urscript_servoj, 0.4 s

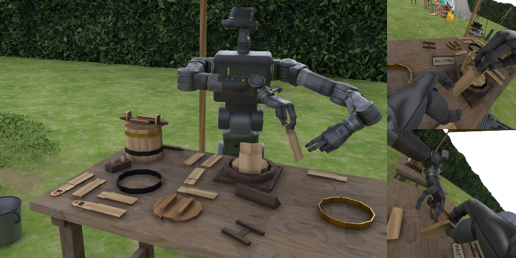R joints 93 3 -92 88 36 -47 64, 524 211 214, 33 29 -90, 65 62 43, 4, tips 15 38 124, 24 56 125, 6 57 125, -10 43 56, -22 42 51. L joints 75 49 -65 50 125 -86 -16, 535 309 154, -50 -56 -66, -82 55 16, 54, tips 15 -12 124, 23 -81 125, 7 -82 126, -10 -40 66, -22 -39 59. Torso joints 279. Base. Camera 1918 85 638, -94 -17 -31, -18 98 0
servoj([1.6184, 0.0578, -1.6040, 1.5374, 0.6245, -0.8286, 1.1223]) # right
rq_move(245) # right
set_thumb([0.015, 0.038, 0.124]) # right
set_index([0.024, 0.056, 0.125]) # right
set_middle([0.006, 0.057, 0.125]) # right
set_ring([-0.010, 0.043, 0.056]) # right
set_little([-0.022, 0.042, 0.051]) # right
servoj([1.3018, 0.8483, -1.1380, 0.8722, 2.1890, -1.4952, -0.2871]) # left
rq_move(112) # left
set_thumb([0.015, -0.012, 0.124]) # left
set_index([0.023, -0.081, 0.125]) # left
set_middle([0.007, -0.082, 0.126]) # left
set_ring([-0.010, -0.040, 0.066]) # left
set_little([-0.022, -0.039, 0.059]) # left
set_torso([0.279])
set_base([0.000, 0.000, 0.0000])

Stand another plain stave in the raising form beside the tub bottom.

servoj([1.6998, 0.0862, -1.6247, 1.4365, 0.8925, -0.8253, 0.9086]) # right
rq_move(253) # right
set_thumb([0.016, 0.049, 0.121]) # right
set_index([0.023, 0.052, 0.124]) # right
set_middle([0.006, 0.052, 0.123]) # right
set_little([-0.021, 0.041, 0.052]) # right
servoj([1.2264, 1.0635, -1.1578, 1.2471, 2.0142, -1.2054, -0.2268]) # left
rq_move(111) # left
set_little([-0.021, -0.039, 0.060]) # left
set_base([0.000, 0.000, -0.0001])
